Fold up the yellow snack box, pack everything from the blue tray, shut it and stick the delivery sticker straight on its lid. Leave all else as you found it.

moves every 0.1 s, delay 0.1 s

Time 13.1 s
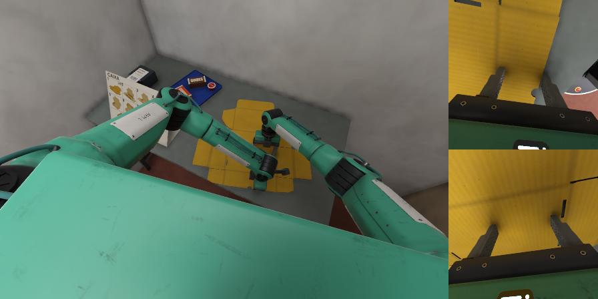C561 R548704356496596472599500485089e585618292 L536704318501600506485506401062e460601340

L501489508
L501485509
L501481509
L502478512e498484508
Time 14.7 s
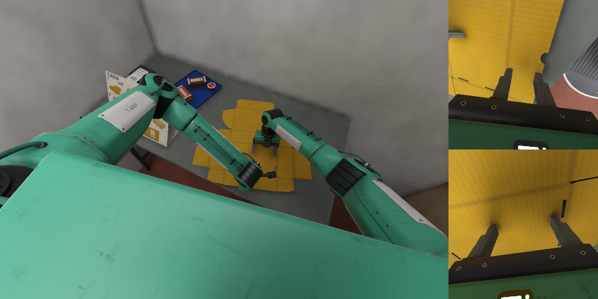C561 R548704356496596472599500485089e586618292 L521692321504596528486528405036e450594345

L503488531e496482507
L496496534e490486506
L489502535
L485507534
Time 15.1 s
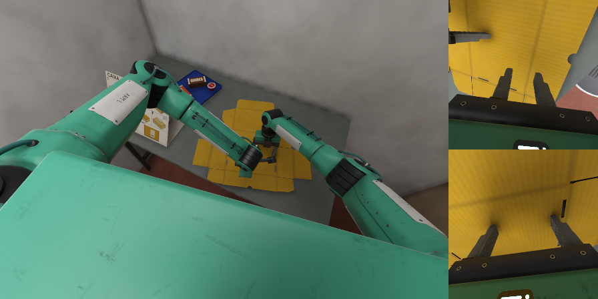C561 R548704356496596472599500485089e585618292 L521688334504596528486528405036e447586348

L484512532
L488516524
L493516516
L497509508
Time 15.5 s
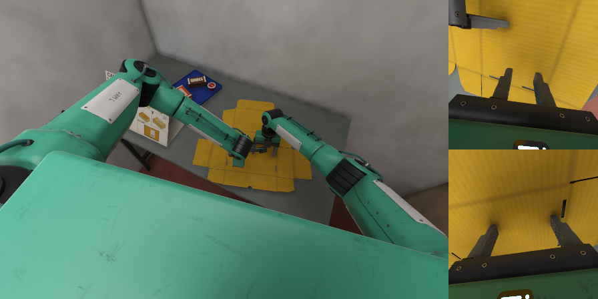C561 R548704356496596472599500485089e586618291 L515694346504596527486528405036e441586349

L498500501
L495487491
L489474482501500500484e488484505
L476464472504500500500e478480505
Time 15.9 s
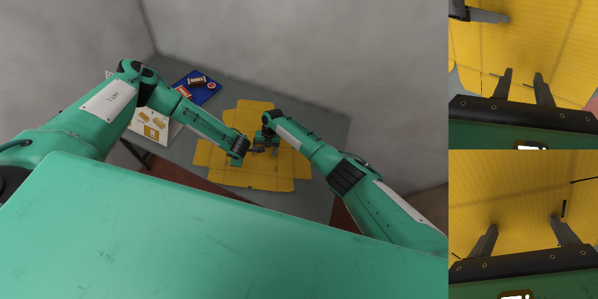C561 R548704356496596472599500485089e586618291 L513692345504596528486528405036e439586349

L464464466507500499477e469484502
L460482467509500499500e469502496
L461504472509500499491e465525487
L461515474509500499500e464535481
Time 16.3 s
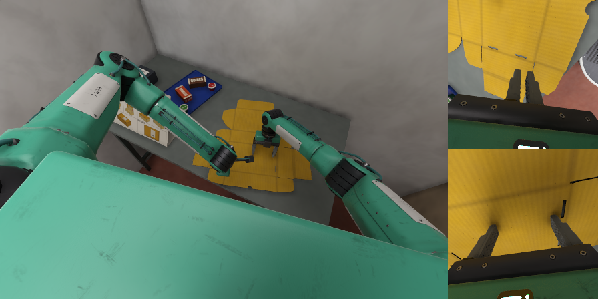C561 R548704356496596472599500485089e586618292 L499681332506592538487538409000e428581349

L464515476509500499500e463535478
L477510484e475524483
hold
hold
